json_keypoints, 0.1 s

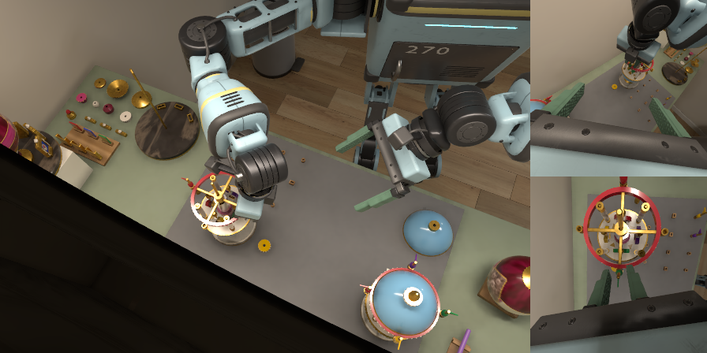R 505 -418 230, -1 -26 -97, -100 3 0, 27. L 477 -208 367, 26 -72 -64, -94 -34 0, 110. Base. Camera 791 -258 1051, -39 -14 -91, -14 99 -9
{"right": {"points": [506.3, -386.7, 346.2, 528.2, -418.6, 230.2, 481.4, -417.1, 230.4]}, "left": {"points": [445.7, -121.0, 443.2, 415.9, -229.7, 366.3, 538.3, -186.0, 366.9]}, "base": [0.0, 0.0, 0.000]}

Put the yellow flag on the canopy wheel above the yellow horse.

{"right": {"points": [492.1, -387.3, 382.3, 516.2, -418.5, 266.2, 465.8, -416.9, 266.2]}, "left": {"points": [445.5, -120.7, 443.5, 415.6, -229.4, 366.6, 538.1, -185.7, 367.2]}, "base": [-0.2, 0.1, 0.000]}
